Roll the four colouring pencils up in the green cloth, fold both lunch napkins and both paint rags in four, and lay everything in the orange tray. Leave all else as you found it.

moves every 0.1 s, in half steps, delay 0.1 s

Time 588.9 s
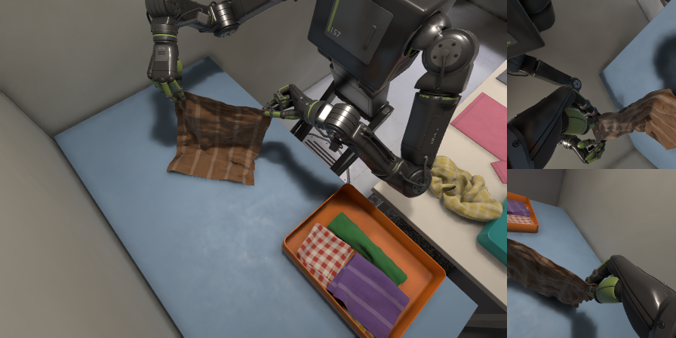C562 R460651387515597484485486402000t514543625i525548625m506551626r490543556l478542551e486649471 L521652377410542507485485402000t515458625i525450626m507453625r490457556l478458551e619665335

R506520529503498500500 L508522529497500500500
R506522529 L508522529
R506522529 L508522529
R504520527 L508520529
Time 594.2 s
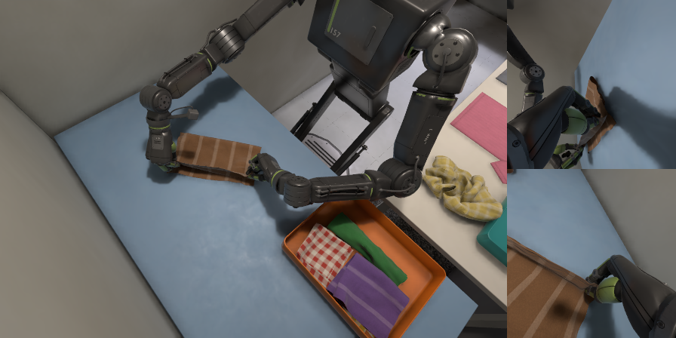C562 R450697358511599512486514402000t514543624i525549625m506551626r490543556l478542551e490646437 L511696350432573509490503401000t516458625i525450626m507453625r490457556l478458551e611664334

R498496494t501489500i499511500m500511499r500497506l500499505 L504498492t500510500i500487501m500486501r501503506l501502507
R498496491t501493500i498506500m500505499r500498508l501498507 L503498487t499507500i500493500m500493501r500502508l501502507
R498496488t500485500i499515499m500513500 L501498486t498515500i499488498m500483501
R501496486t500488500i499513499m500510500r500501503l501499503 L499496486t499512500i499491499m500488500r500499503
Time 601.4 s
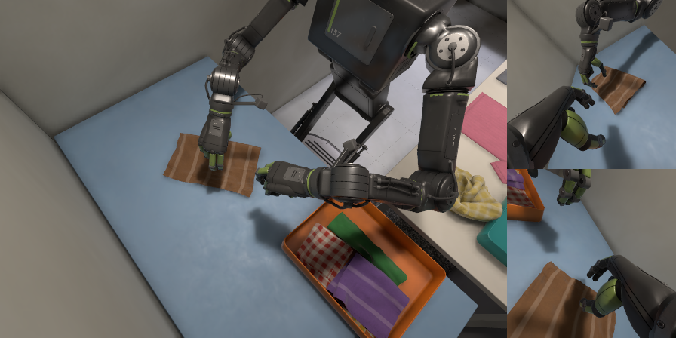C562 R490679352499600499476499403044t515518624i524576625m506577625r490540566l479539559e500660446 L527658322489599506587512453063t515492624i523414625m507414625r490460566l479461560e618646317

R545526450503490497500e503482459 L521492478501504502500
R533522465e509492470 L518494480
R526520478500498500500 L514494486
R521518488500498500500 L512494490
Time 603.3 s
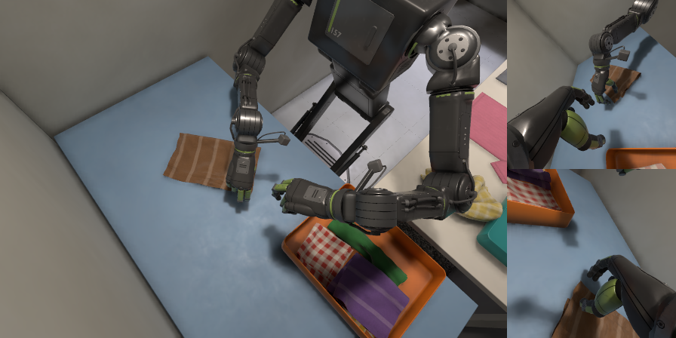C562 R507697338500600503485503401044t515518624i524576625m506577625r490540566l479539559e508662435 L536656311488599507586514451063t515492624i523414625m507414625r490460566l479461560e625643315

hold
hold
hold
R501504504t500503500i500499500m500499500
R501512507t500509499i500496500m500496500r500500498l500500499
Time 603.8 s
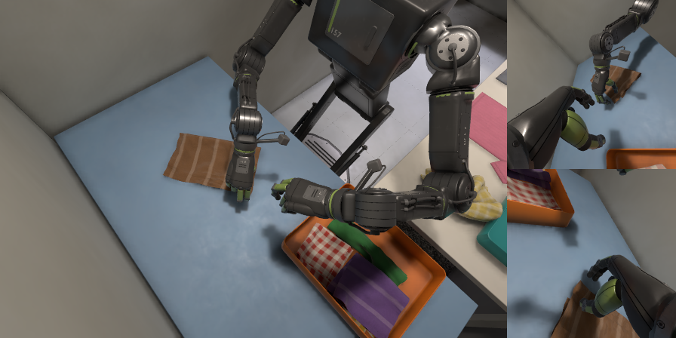C562 R507697338500600503485503401044t515518624i524576625m506576625r490540566l479539559e508662435 L535656311488599507586514451063t515492624i523414625m507414625r490460566l479461560e624643315

R501516507t500504500i500498500m500498500r500500499l500500501
R499516506t500498500r500500501
R501514504r500500501l500500501
R501510504
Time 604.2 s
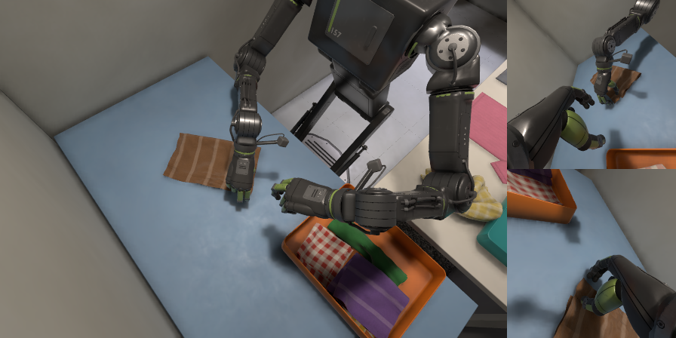C562 R507701339500600503485503401038t515521624i524574625m506574625r490540566l479539560e508663437 L535656311488599507586514451063t515492624i523414625m507414625r490460566l479461560e624643315

R500508503t500499500
R500508503500500500500
R501508502
R501506502
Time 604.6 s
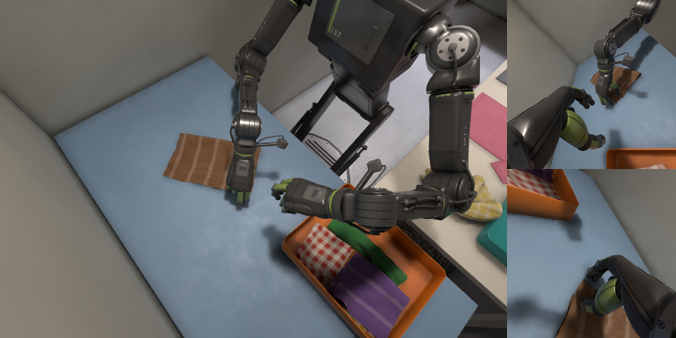C562 R507704339500600503485503401040t515519624i524574625m506574625r490540566l479539560e509663437 L535656311488599507586514451063t515492624i523414625m507414625r490460566l479461560e624643315

R500504503
L500498503
Ri500501500
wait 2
Rt501506500i500497500m500497500r500500499l500500499
R499504506t501513498i499494499m500494498r500500497l501500497
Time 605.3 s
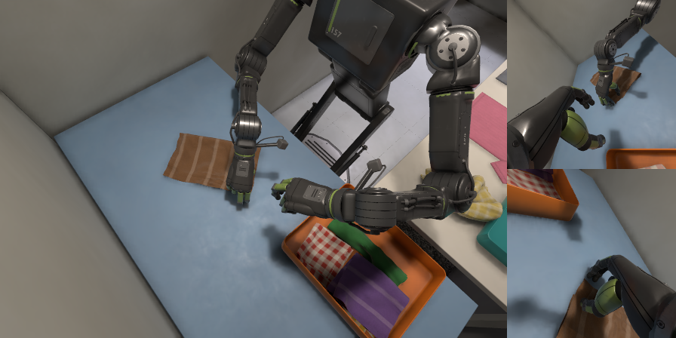C562 R507704339501600503485503401041t515518624i524574625m506574625r490540566l479539560e509663437 L535656311488599507586514451063t515492624i523414625m507414625r490460566l479461560e624643315

R501504507498500501500t502520496i499491498m500491497
R501504507t501517496i499492498m500492498r500500497l501501497
R501502507497500500500t502516496i500492499m499492499r500500497l501500497
R501500507i500493499m499494499r500500497l500500498
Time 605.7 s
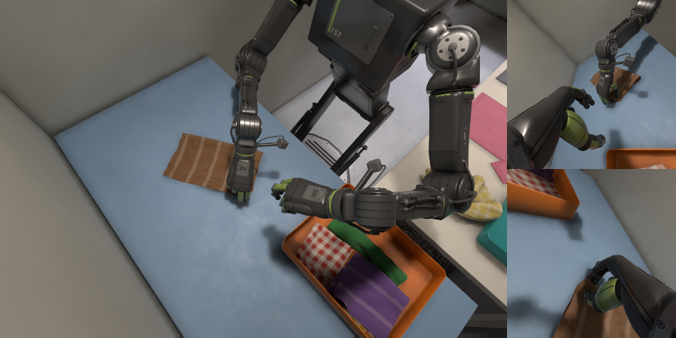C562 R507704340500600503485503401012t516537620i523564623m506564623r490540562l479540556e509664438 L535656311488599507586514451063t515492624i523414625m507414625r490460566l479461560e624643315

Rt500504500m500496500r500500497l500500498
R501498507t500500501i500498500
R501498507497500500500t499496502i500501501m500501501r499500500
Rt499490504i501503502m500503502r500501503l500500503
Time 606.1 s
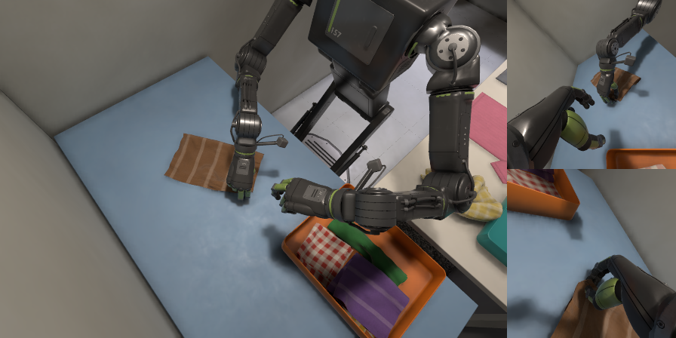C562 R507704341500600502485502401003t517542620i523560623m506560623r491540559l479540554e509664439 L535656311488599507586514451063t515492624i523414625m507414625r490460566l479461560e624643315

R501500504t498487504i501505502m500505502r500499504
R501500507498500501500i501503501m500502501
Rt499490503m500500501r500500502l500500502 L500498503
R501504507t499494502m500501501r500501503l500500503
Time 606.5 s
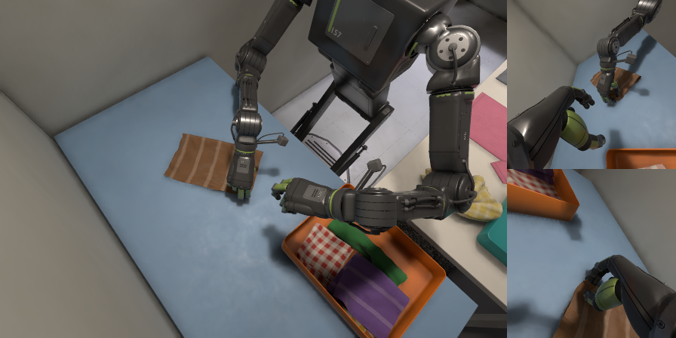C562 R508704341500600500485500401015t515534623i524564625m506564625r490539563l479539557e509665440 L536656311488599507586514451063t515492624i523414625m507414625r490460566l479461560e624643315

R501504507500500500500t500504499i499497499m500498499r500501502l500500501
Rt501512496i499493498m500494497r500501498l500500498
R501504507497500500500t502519493i498490497m500491496r500500497l501500497
R501502507t502516494m500493497r500500497
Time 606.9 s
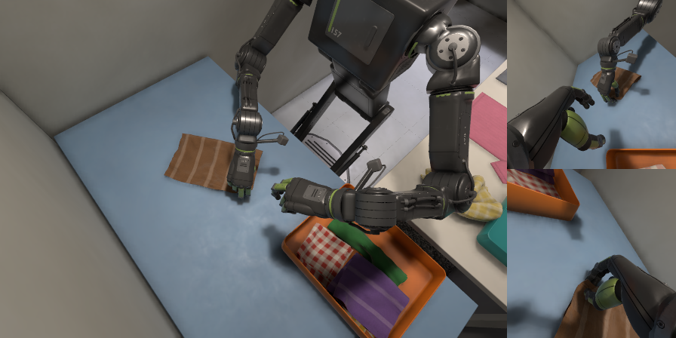C562 R508704342500600500485500401004t515540621i523559624m506560623r490540564l478539557e509665441 L535656311488599507586514451063t515492624i523414625m507414625r490460566l479461560e624643315

R501500507r500500497l501501498
R501500507i499494498m500496499l500500498
Rt502510496r500500497l500500498
R501500504t502511496i499493498m500495499r499500497l500500498
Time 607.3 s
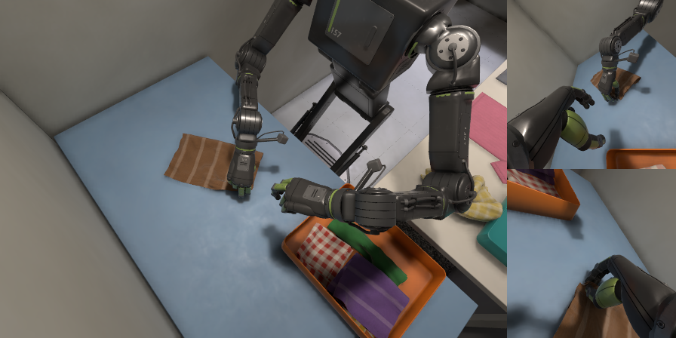C562 R508704343500600498485498401000t516544620i523559624m506558623r491540560l479540555e509666443 L535656311488599507586514451063t515492624i523414625m507414625r490460566l479461560e624643315

R501500504l500501498
Ri499492498m499494498r500501498l500501498
Rt501512495i499491497
Rr500501499l500501499
Ri499491497r499501499l500501499
hold
Rr500501499
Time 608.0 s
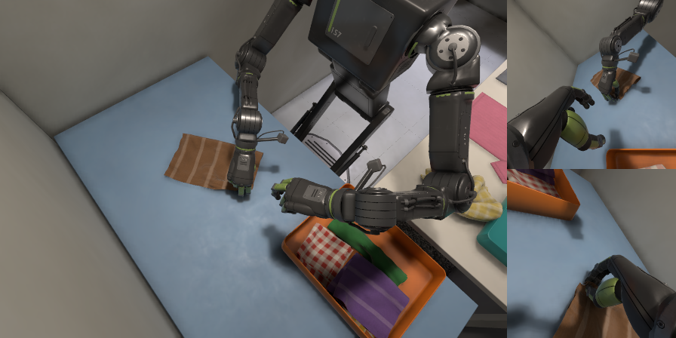C562 R508704343500600498485498401000t516545621i523559624m505557623r490542556l478542551e509666443 L535656311488599507586514451063t515492624i523414625m507414625r490460566l479461560e624643315

R501498504r500502499
R501494504
R500488503i499491497m500494497
R498484501
R500482503
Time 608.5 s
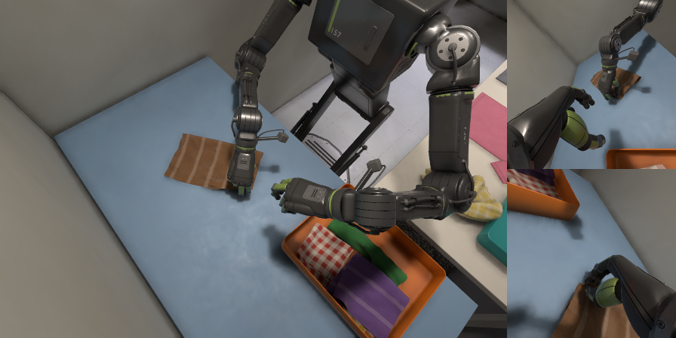C562 R508703343500600499485499401000t516544621i523559624m506557623r490543556l478542551e509666443 L535656311488599507586514451063t515492624i523414625m507414625r490460566l479461560e624643315

R499482506t502513495
R499478508
R497476513
R497476515i498490497m500493497
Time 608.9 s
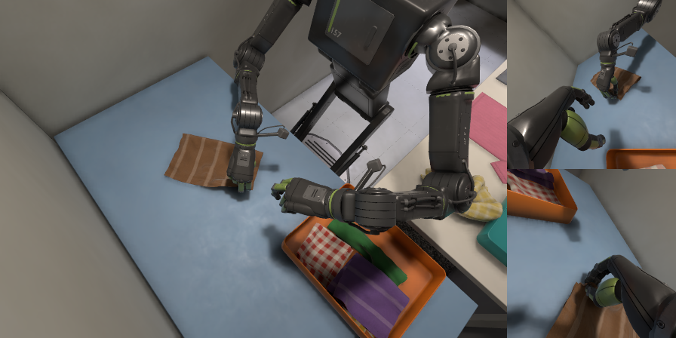C562 R508699344500600498485498401000t516545621i524559624m506557623r490543556l478542551e508665443 L535656311488599507586514451063t515492624i523414625m507414625r490460566l479461560e624643315

R496476517
R497474515t502513494
R496476517t502514494
R496476517m500493497
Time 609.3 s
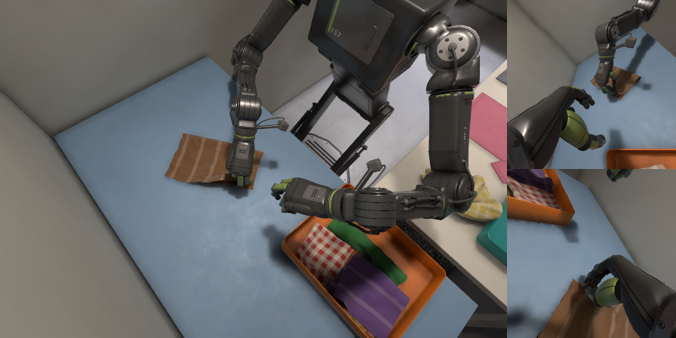C562 R507694347500600498485498401000t515544622i523558625m506557623r490543556l478542551e506665445 L535656311488599507586514451063t515492624i523414625m507414625r490460566l479461560e624643315

R495474519
R495474519
R495474519i499490496
R495476522
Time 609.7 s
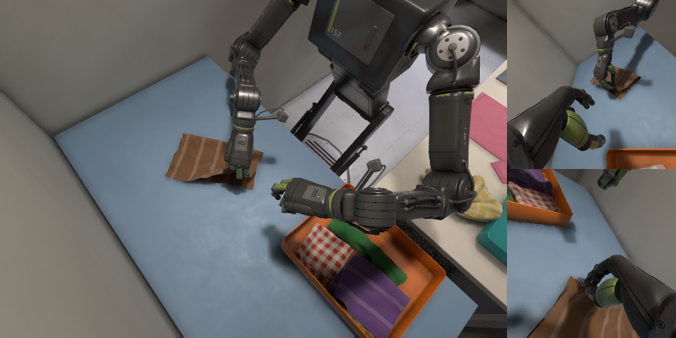C562 R506689351500600498485498401000t516544622i523558625m506557624r490543556l478542551e504664447 L535656311488599507586514451063t515492624i523414625m507414625r490460566l479461560e624643315

R495480525
R495482525
R495482525
R496486521
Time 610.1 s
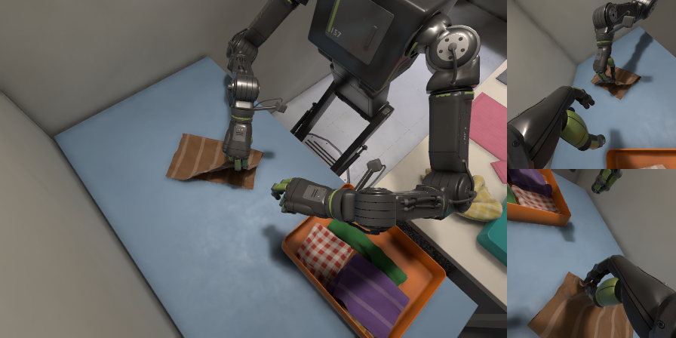C562 R504685355500600498485498401000t516544622i524557625m506557624r490543556l478542551e502663451 L535656311488599507586514451063t515492624i523414625m507414625r490460566l479461560e624643315

R497490515
R499494508
hold
R500498503
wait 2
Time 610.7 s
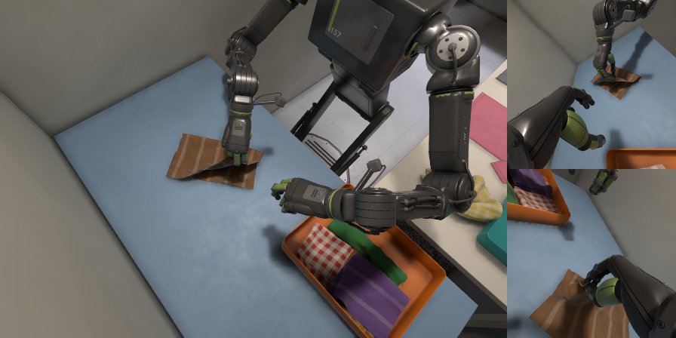C562 R504683358500600499485499401000t516545622i524557625m506557624r490543556l478542551e501663453 L535656311488599507586514451063t515492624i523414625m507414625r490460566l479461560e624643315

R499494508
R497490513
R497486518
R496482521
R495482522
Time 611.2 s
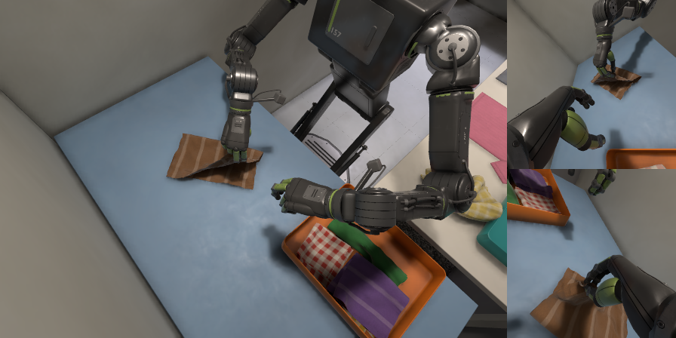C562 R503681360500600498485498401000t516545622i524557625m506557624r490543556l478542551e500663454 L535656311488599507586514451063t515492624i523414625m507414625r490460566l479461560e624643315

R493482524
R495484525
R496486527
R494490528
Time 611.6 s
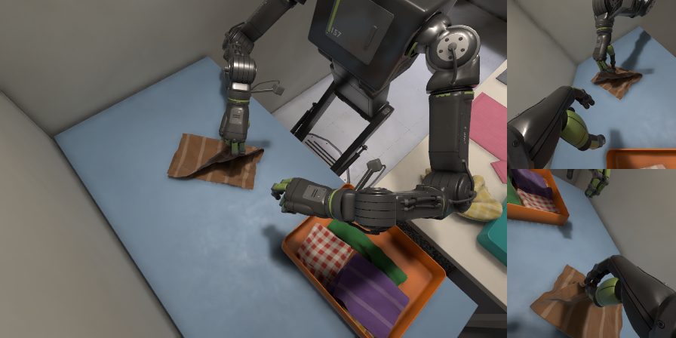C562 R502678365500600498485498401000t516545622i524557625m506557624r490543556l478542551e498662458 L535656311488599507586514451063t515492624i523414625m507414625r490460566l479461560e624643315

R493492529
R493494529
R492496528
R493496526
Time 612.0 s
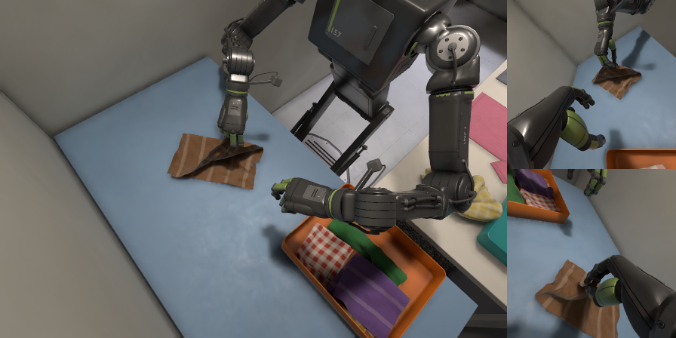C562 R500677370500600498485498401000t516544622i524557625m506557624r490543556l478542551e497661463 L535656311488599507586514451063t515492624i523414625m507414625r490460566l479461560e624643315

R494496528
R495496522
R496496517
hold
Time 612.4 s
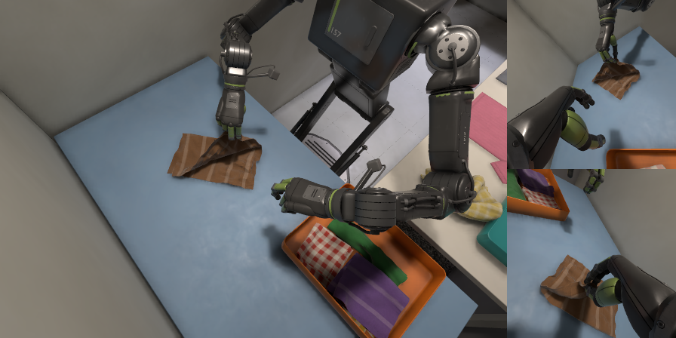C562 R499676376500600498485498401000t516545622i524557625m506557624r490543556l478542551e496661468 L535656311488599507586514451063t515492624i523414625m507414625r490460566l479461560e624643315

R501500504
hold
hold
hold
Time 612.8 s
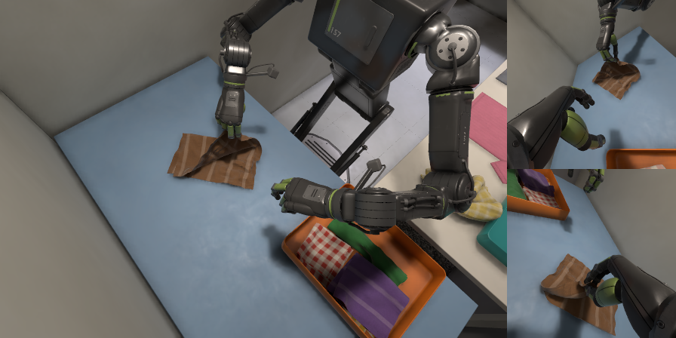C562 R499676377500600498485498401000t516545622i524557625m506557624r490543556l478542551e496661469 L535656311488599507586514451063t515492624i523414625m507414625r490460566l479461560e624643315

R503502503
R507508502
R511514501
R514518499
R514514491498500501500
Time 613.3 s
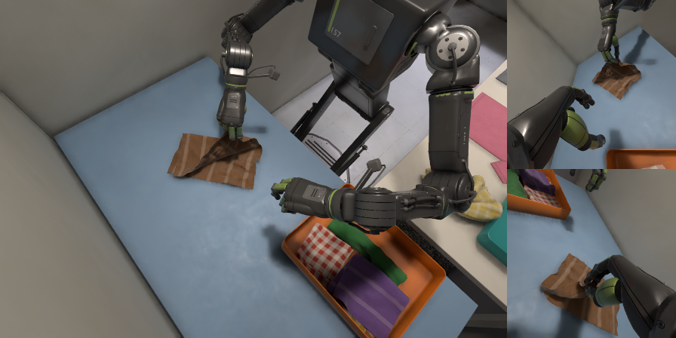C562 R500678377500600499485499401000t516545622i524557625m506557624r490543556l478542551e497662470 L535656311488599507586514451063t515492624i523414625m507414625r490460566l479461560e624643315

R513508484
R511504478
R509502477
R509500477
